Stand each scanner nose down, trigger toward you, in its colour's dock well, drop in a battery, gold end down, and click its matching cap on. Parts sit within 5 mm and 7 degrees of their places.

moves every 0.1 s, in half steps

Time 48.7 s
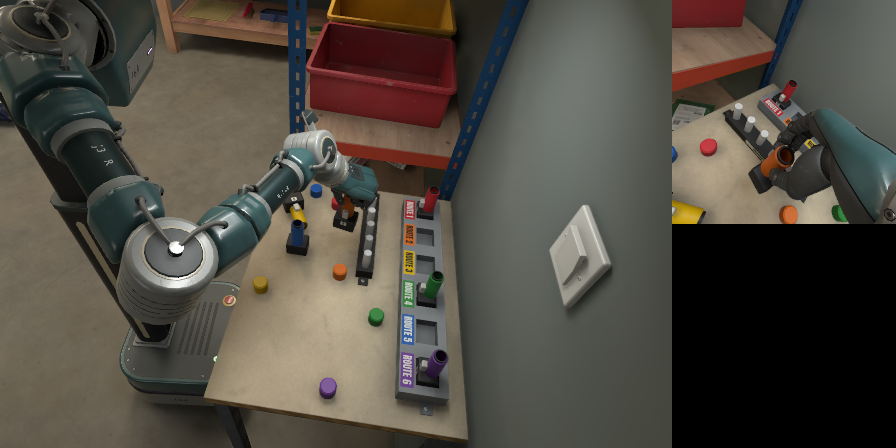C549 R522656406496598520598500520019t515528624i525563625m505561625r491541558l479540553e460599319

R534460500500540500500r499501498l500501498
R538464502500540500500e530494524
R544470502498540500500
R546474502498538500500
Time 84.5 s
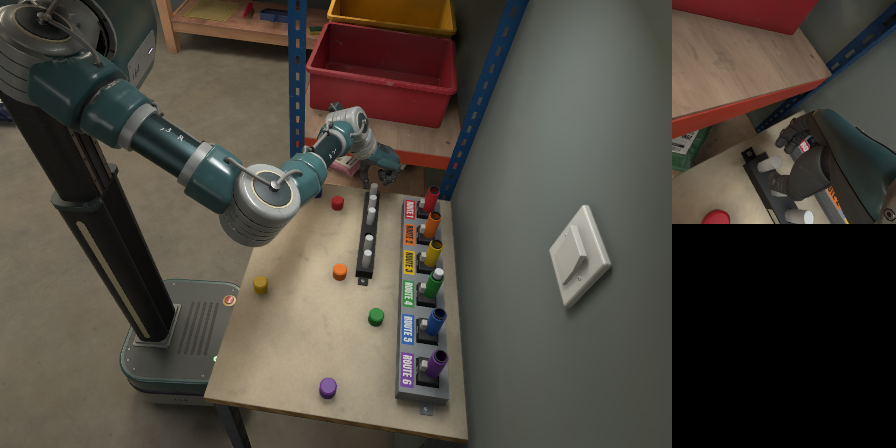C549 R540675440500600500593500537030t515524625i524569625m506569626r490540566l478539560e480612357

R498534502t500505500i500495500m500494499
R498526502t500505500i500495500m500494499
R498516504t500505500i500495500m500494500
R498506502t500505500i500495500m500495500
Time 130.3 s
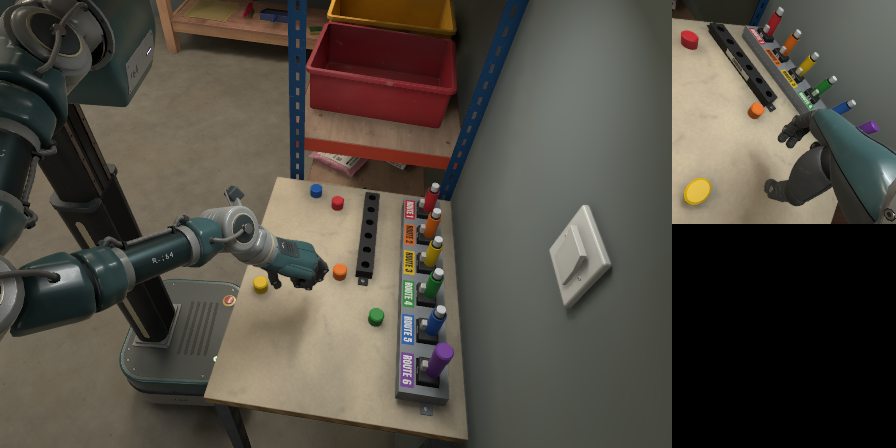C549 R492670363501600500596499529052t515513625i523580625m506580626r490540566l478539559e420587299

R416554551500474500500
R426550545500476500500
R446540534502482500500
R466526522500488502500
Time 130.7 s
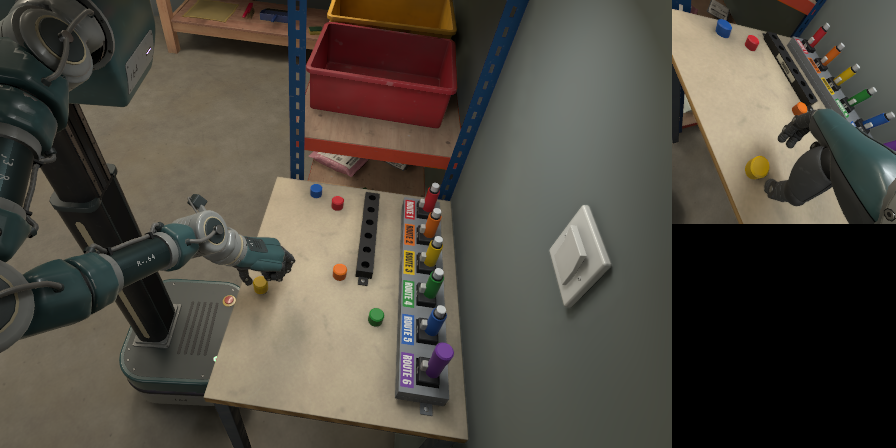C549 R477680372501600500590499545052t515513625i523580625m506580626r490540566l478539559e419591300

R482512512
hold
R498500502
hold
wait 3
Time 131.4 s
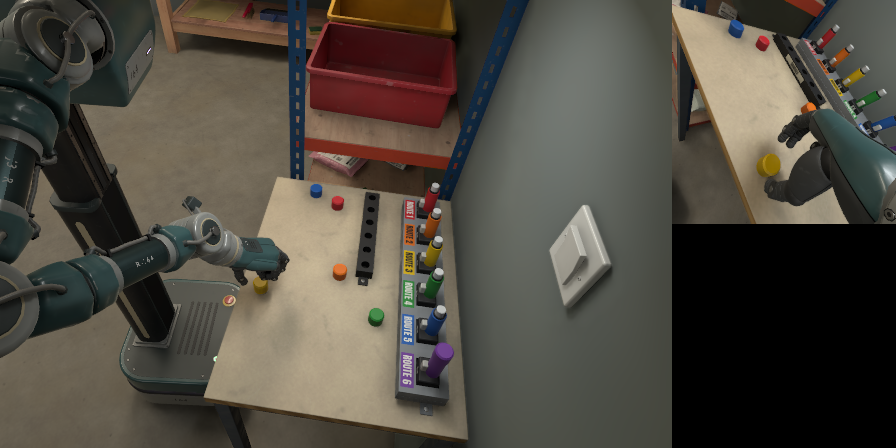C549 R475682374500600500588500547052t515513625i523580625m506580626r490540566l478539559e419592300

R500500500
hold
hold
hold
R498510502t500505500i500495500m500495500
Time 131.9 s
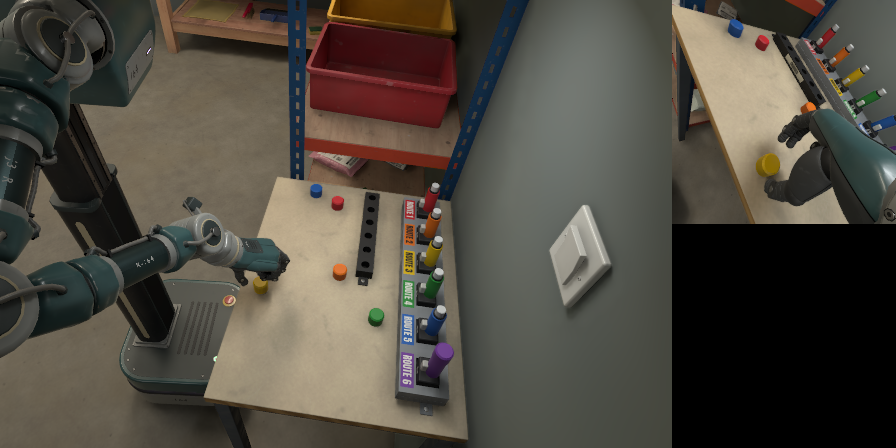C549 R475682373500600500588500547052t515513625i523580625m506580626r490540566l478539559e419592300

R498520502
R498530502t500505500i500495500m500495500e508512504
R500534502t500505500i500495500m500494500e512514506
R500528504t500504500i500495500m500495500
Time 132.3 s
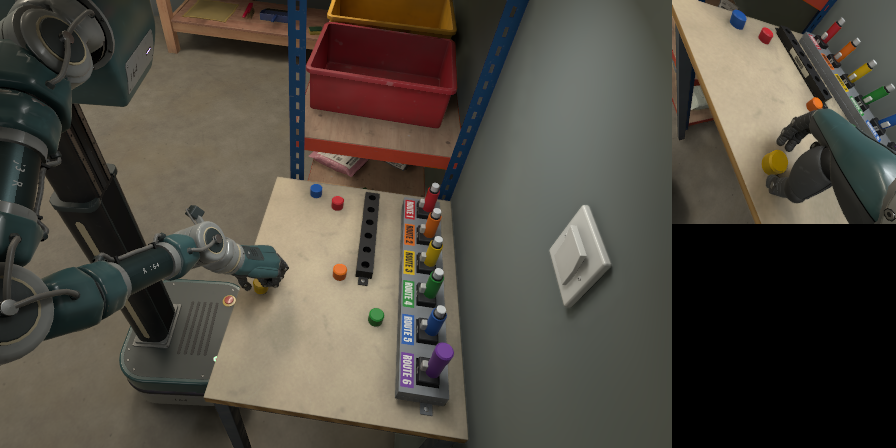C549 R475689373500600500588500547038t515519625i523573625m506573626r490540566l478539559e421595301

R498518502t500504500i500495500m500494500
R498508502t500505500i500495500m500494500
R498502502t500505500i500495500m500494500
Rt500505500i500495500m500494500
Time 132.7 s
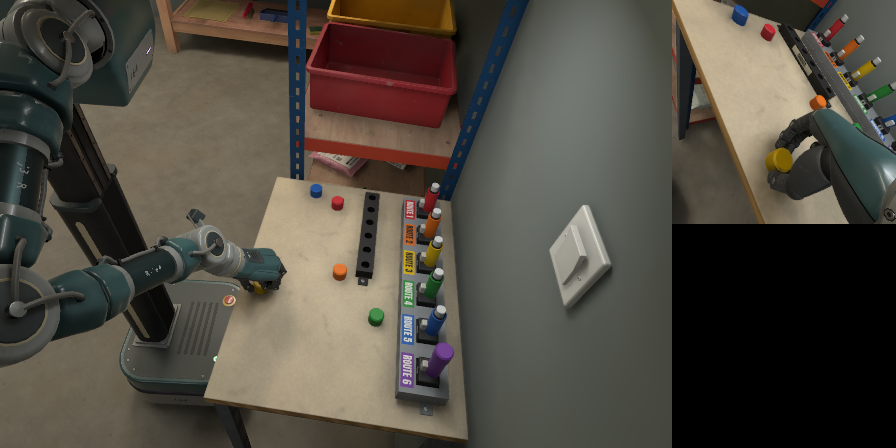C549 R475691373500600500588500547027t515524625i523567626m506566626r490540566l478539559e421597301

Rt500501500i500495500m500499500
Rt500502499i500499499m500498499
R500498502t500509498i500497499m500496498r500500499l501500499
R504492502t501517496i499495498m500493497r500500497l501500497
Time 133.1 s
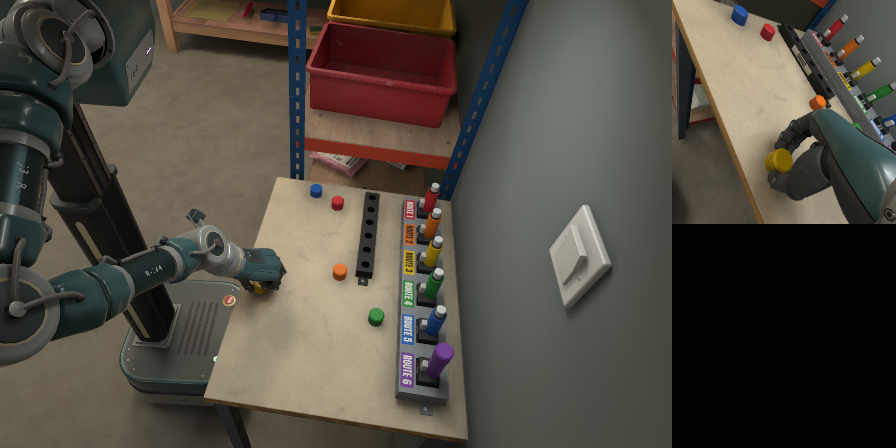C549 R475690373500600500588500547025t515525624i524565625m506565625r490540566l479539559e421597301

R514482504i499494499
R536470506500502498500t501514497r500500497
R558460510m499492498r500500497l501501497
R582452515500502500500i499493498
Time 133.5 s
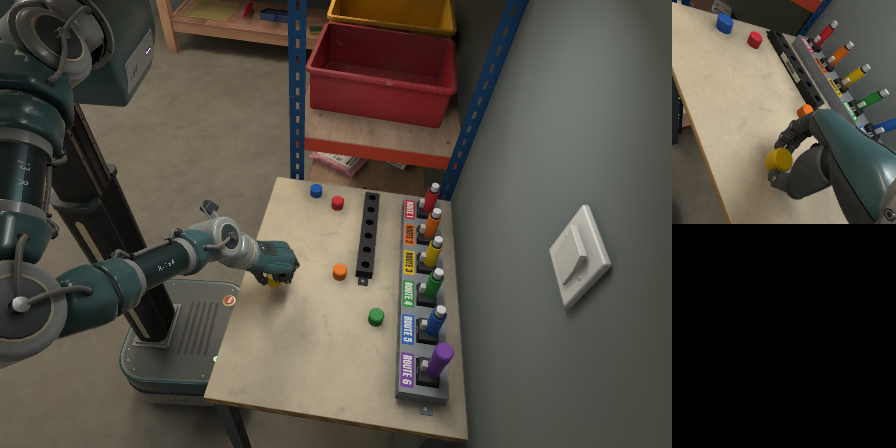C549 R484684374501600500589499546024t516526624i523565626m506565626r490540562l479539555e424596302

R596450515500502500500r500500497
R604448517500504500500m500493497r500500497l500500498
R604448515
R604446517500504500500
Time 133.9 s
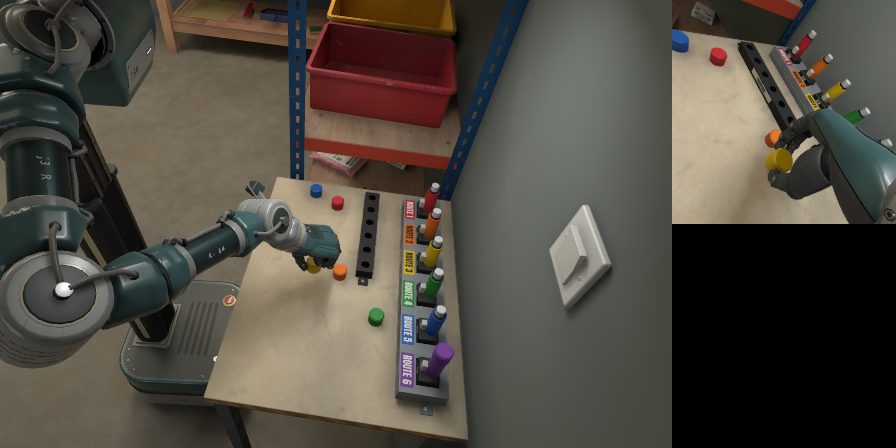C549 R506673377500600500590500544024t516526625i523565625m506564626r490540559l479540553e435596305

R604448517r500501498l500501498e566492524
R604450517500504498500e568490528
R606450515500504498500
R606454515498504500500t500515496r499501499l500501499
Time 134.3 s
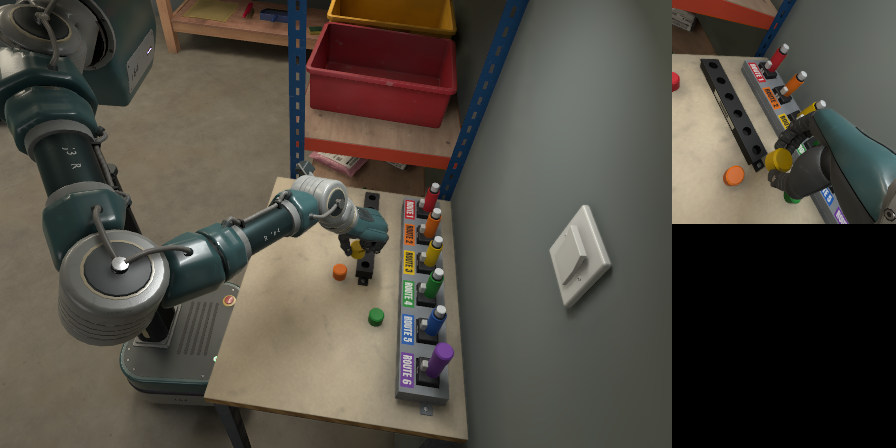C549 R528663380500600500591500541024t516526625i523565625m506564626r491541557l479541551e449595310

R606456517498504500500
R608460519500504498500m500492497r499501499
R608464517500504498500t500516496i499493498r500502499
R606474517500504498500t501518495i499492498m500491497
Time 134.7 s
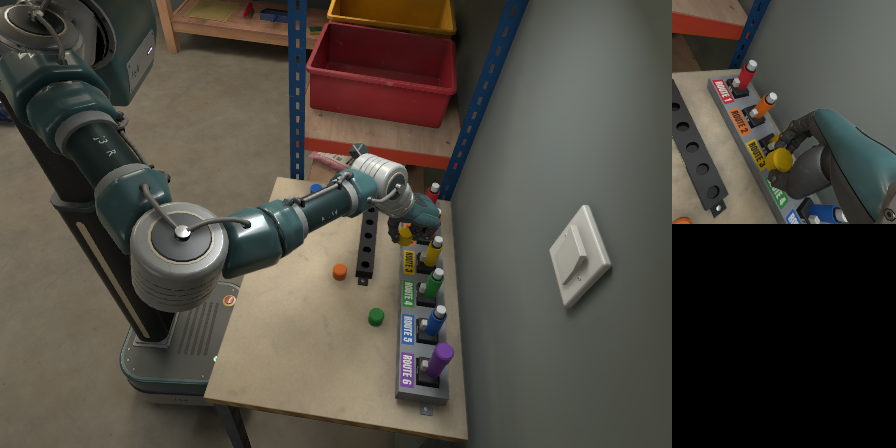C549 R551656383500600500592500539024t515526624i523565625m506564626r490542556l478542551e464594320

R600486517t501519494i499491497m500491496e564494562
R582496515500502498500
R560502510
R528504504
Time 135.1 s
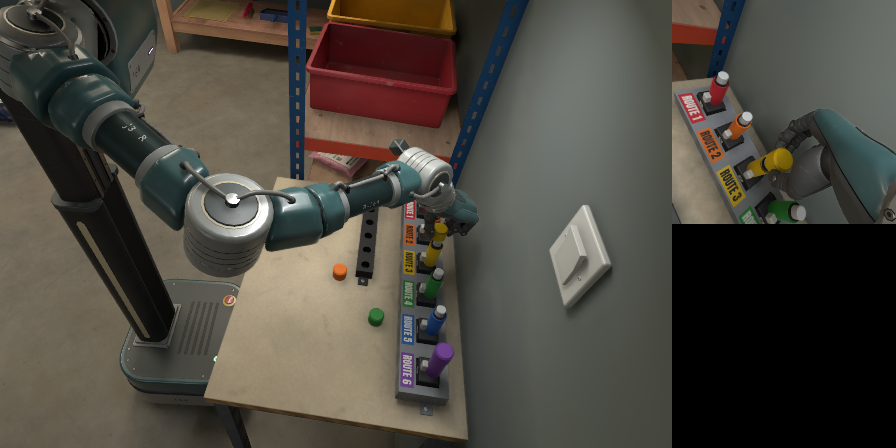C549 R567655385500600500593500538023t516526624i524565625m506564625r490543556l478542551e475594332

R508500502500502498500
hold
hold
hold
hold
